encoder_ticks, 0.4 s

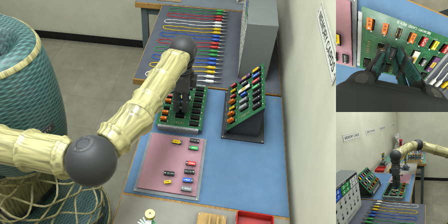R joints 104 -6 92 95 103 90 -103, 512 344 51, 0 0 -100, -40 92 0, 20. Torso joints 468. Camera 989 -457 911, -40 60 -69, 83 55 0
3228,1984,3097,3132,3225,3067,881,20,468

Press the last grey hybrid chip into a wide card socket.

3236,1997,3107,3134,3235,3077,873,20,468
